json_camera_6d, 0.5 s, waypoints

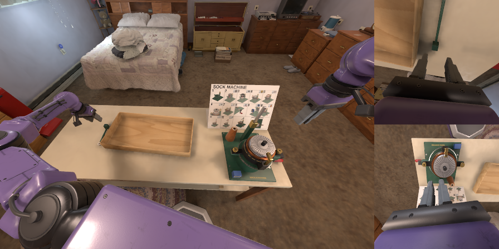R 397 -18 431, 0 61 79, -99 12 -10, 14. L -577 -33 788, -1 39 92, -100 2 -2, 44. Base. Head 18 52. Camera 1480, 0 -62 -79
{"right": {"position": [0.397, -0.018, 0.431], "rotation": [0.157, 0.782, -0.603, -0.988, 0.122, -0.099], "gripper": 0.014}, "left": {"position": [-0.577, -0.033, 0.788], "rotation": [0.029, 0.922, -0.386, -1.000, 0.023, -0.020], "gripper": 0.044}, "base": [0.000, 0.000, 0.000], "head": [0.313, 0.909]}

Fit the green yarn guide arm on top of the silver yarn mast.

{"right": {"position": [0.399, -0.020, 0.435], "rotation": [0.157, 0.780, -0.606, -0.988, 0.122, -0.100], "gripper": 0.014}, "left": {"position": [-0.576, -0.034, 0.792], "rotation": [0.028, 0.920, -0.390, -1.000, 0.022, -0.021], "gripper": 0.044}, "base": [0.012, 0.000, 0.000], "head": [0.312, 0.909]}
